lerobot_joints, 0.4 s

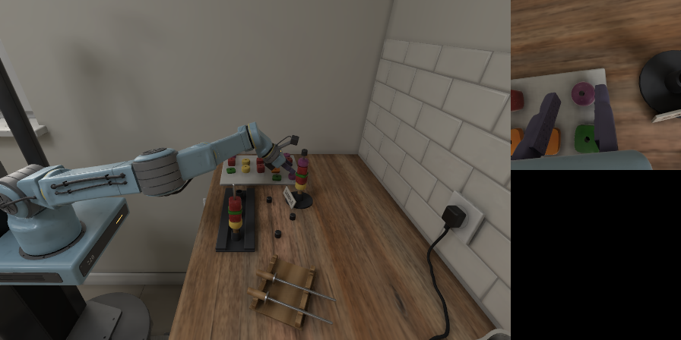R joints 14 75 80 74 83 -70 86, 797 208 59, 74 7 -67, 9 -100 1, 40. Torso joints 498. Camera 669 -560 503, 0 87 -50, 100 0 1
{"j1.pos": 14.1, "j2.pos": 75.2, "j3.pos": 79.9, "j4.pos": 74.2, "j5.pos": 82.8, "j6.pos": -69.8, "j7.pos": 86.1, "grip.pos": 56, "t1.pos": 497.5}

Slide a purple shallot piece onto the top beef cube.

{"j1.pos": 12.7, "j2.pos": 77.5, "j3.pos": 78.1, "j4.pos": 72.1, "j5.pos": 80.1, "j6.pos": -67.4, "j7.pos": 86.0, "grip.pos": 56, "t1.pos": 497.5}
